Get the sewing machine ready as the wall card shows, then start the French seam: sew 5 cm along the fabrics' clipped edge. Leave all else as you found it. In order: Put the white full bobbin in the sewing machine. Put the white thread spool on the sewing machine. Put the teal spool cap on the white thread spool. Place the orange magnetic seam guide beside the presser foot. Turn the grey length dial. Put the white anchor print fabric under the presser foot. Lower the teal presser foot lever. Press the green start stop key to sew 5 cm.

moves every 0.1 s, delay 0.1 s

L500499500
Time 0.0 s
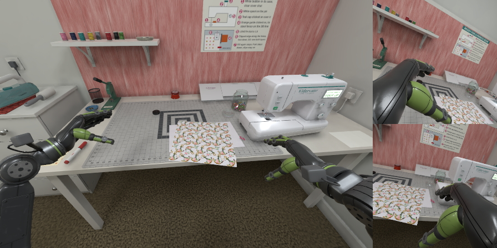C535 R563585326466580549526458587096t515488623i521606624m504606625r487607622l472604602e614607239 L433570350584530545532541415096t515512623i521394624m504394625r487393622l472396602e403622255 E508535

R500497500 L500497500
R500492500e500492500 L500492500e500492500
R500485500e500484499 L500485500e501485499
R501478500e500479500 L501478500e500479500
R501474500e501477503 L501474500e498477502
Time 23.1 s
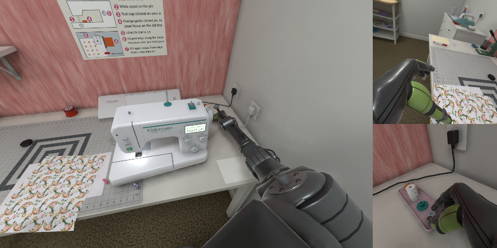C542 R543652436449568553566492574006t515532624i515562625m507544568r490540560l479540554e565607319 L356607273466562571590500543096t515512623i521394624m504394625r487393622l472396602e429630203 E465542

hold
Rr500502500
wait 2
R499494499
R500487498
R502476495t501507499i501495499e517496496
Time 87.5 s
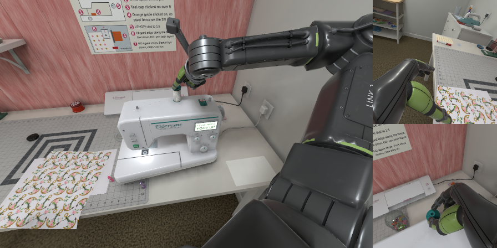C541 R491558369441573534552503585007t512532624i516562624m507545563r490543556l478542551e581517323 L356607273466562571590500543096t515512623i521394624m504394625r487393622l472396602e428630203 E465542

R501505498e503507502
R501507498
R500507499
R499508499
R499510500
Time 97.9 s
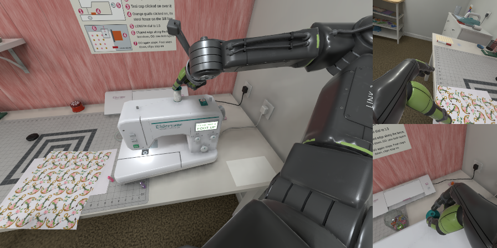C542 R492559368441574534552503585007t515531624i515561625m506545563r490543556l478542551e582518322 L356607273466562571590500543096t515512623i521394624m504394625r487393622l472396602e429630203 E465542

R500495498t502519493i503481493m500500501r500500501l500500501
R500496498t502508497i502492497m500498503r500499504l500500503
R500498498t501495500i500505500m500500506r500498508l501498506
R502499497t501491500i500510500m500499507r500499506l501497507
R512498495t501489501i499512501l500499503
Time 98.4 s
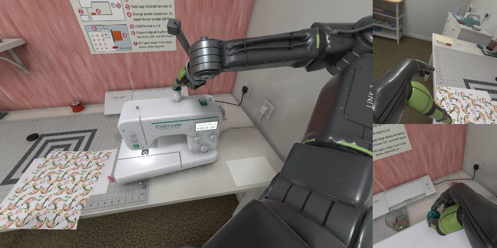C542 R492559368441573534552503585007t515531624i516562625m507544567r490541561l478541555e582518323 L356607273466562571590500543096t515512623i521394624m504394625r487393622l472396602e429630203 E465542

R523495494500500500500t500493500i499507500m500500502r500500502l500500502
R534492499501500501500m500500502r500500502l500500502
R542489507502501501500m500500502l500500502
R545488514502502501500l501500501
R545490518502502502500m500500502r500499501l501500501
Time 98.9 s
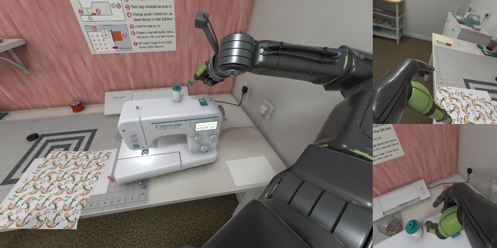C542 R509554370440571536553502585020t515522624i515572625m507543572r490541565l478540559e596531318 L356607273466562571590500543096t515512623i521394624m504394625r487393622l472396602e428630203 E465542

R544498520502502502500m500500502
R543508521502502501500
R540518521502502500500e506556487
R536526520
R533531519501502499500
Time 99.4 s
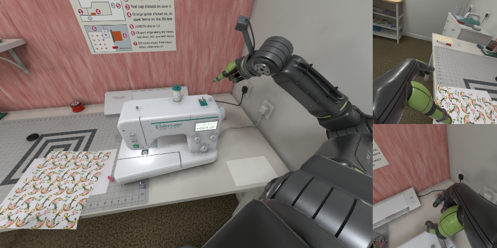C542 R532559381439569540555501583020t515522624i515572625m507543574r490540566l479539560e604564312 L356607273466562571590500543096t515512623i521394624m504394625r487393622l472396602e428630203 E465542

R529534518500503500500
R528536517
R528537517500502499500
R528536518e500522481
R527535517500502499500
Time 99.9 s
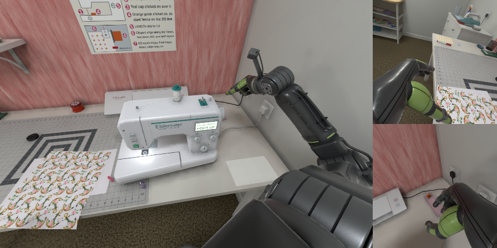C542 R549579392441569542558500582021t515522624i515572625m507543574r490540566l479539560e604585302 L356607273466562571590500543096t515512623i521394624m504394625r487393622l472396602e428630203 E465542

R523528513
R515519509
R507509504
R502502501
hold
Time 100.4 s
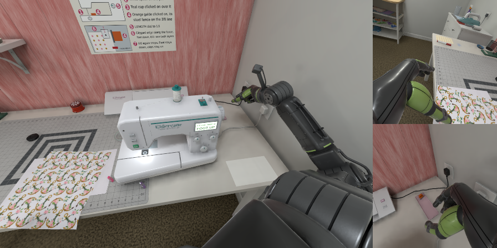C542 R558591397442570542559500581021t515522624i515572625m507543574r490540566l479539560e603592296 L356607273466562571590500543096t515512623i521394624m504394625r487393622l472396602e428630203 E465542

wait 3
R498498499
R498498500
hold
hold
R499499499
hold
B504498501
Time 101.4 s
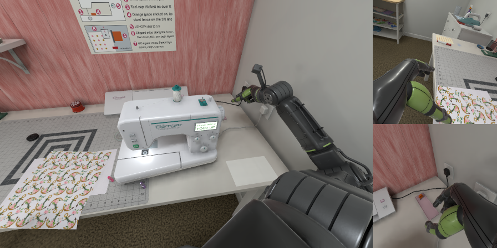C542 R558590398442570542559500581021t515522624i515572625m507543574r490540566l479539560e603592296 L356607273466562571590500543096t515512623i521394624m504394625r487393622l472396602e428630203 E465542

B514491505
B527483511
B537477514
B539476515
B532480512
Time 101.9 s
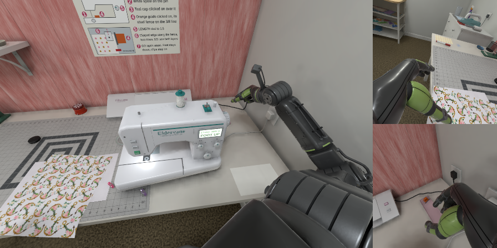C541 R558590398442570543559500581021t515522624i515572625m507543574r490540566l479539560e603591298 L356607274466561571590500543096t515512623i521394624m504394625r487393622l472396602e428630205 E465542

B519488507
hold
hold
hold
hold
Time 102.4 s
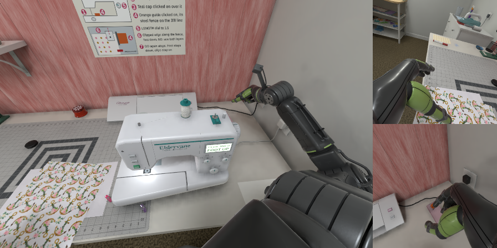C542 R558590396442570543559500581021t515522624i515572625m507543574r490540566l479539560e604592295 L356607272466561571590500543096t515512623i521394624m504394625r487393622l472396602e429630202 E465542

hold
hold
hold
hold
R500506503500502500500
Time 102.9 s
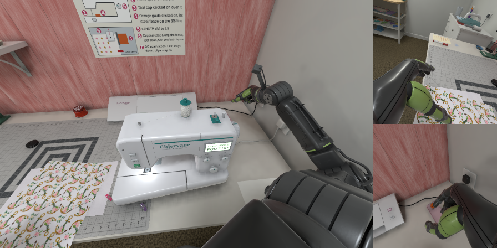C542 R558591397442570542559500581021t515522624i515572625m507543574r490540566l479539560e603592296 L356607273466562571590500543096t515512623i521394624m504394625r487393622l472396602e428630203 E465542

R502515511501504500500
R504525519501505501500
R504533524501507501500
R504537526501509501500
R504537526502509501500
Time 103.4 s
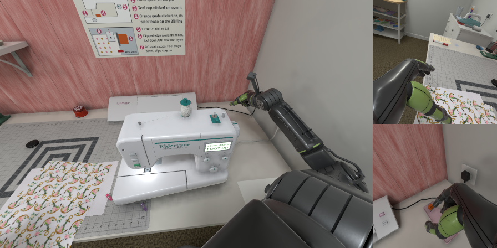C542 R560602406445569547565500576021t515522624i515572625m507543574r490540566l479539560e601594298 L356607273466562571590500543096t515512623i521394624m504394625r487393622l472396602e428630203 E465542

R504536526502508501500
R505536526502508501500e480514512
R505536526502509501500e476515514
R505537526501509501500
R505537526501509501500
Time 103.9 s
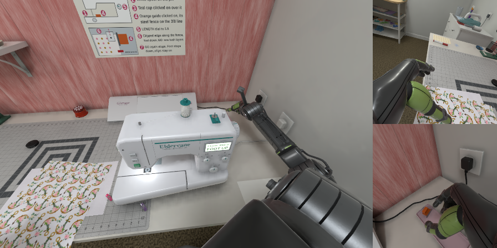C542 R563623421452566557576500565021t515522624i515572625m507543574r490540566l479539560e590602305 L356607273466562571590500543096t515512623i521394624m504394625r487393622l472396602e428630203 E465542

R504535525502509501500
R503528520502507501500
R501519513501505501500
R501508506 L500499499
R500501501
